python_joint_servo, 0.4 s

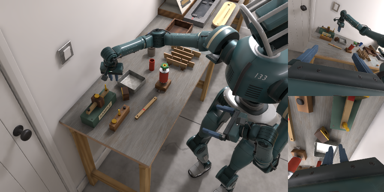R joints 64 59 -54 70 -117 108 -46, 479 -512 137, -15 -17 -97, 76 -65 0, 18. L joints 19 6 1 142 -107 98 -5, 343 52 295, 27 -91 -31, -92 -34 20, 110. Torso joints 441. Base. Camera 932 402 1149, -38 -54 -75, -82 58 1
right.servo_j([1.126, 1.029, -0.940, 1.218, -2.034, 1.881, -0.808])
right.gripper.move(0.018)
left.servo_j([0.340, 0.108, 0.014, 2.474, -1.859, 1.705, -0.083])
left.gripper.move(0.110)
torso.move(0.441)
base.move(0.000, 0.000, 0.000)

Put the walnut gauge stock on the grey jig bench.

right.servo_j([0.869, 1.249, -0.769, 1.350, -1.632, 1.572, -0.967])
right.gripper.move(0.052)
left.servo_j([0.340, 0.108, 0.014, 2.474, -1.859, 1.705, -0.082])
